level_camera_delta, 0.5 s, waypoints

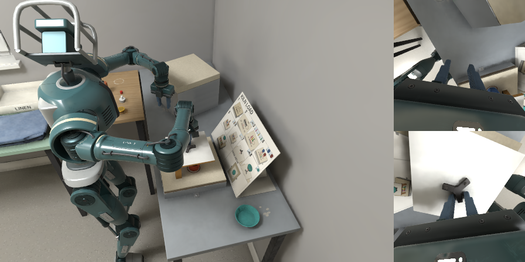R -48 876 841, -1 100 1, -73 0 -69, 23. L -168 858 1106, 0 100 1, 92 0 -39, 41. Base. Camera 1038, 0 69 73, 100 0 0

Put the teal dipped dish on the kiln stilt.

R502482498500500500506 L500500500 B500500500
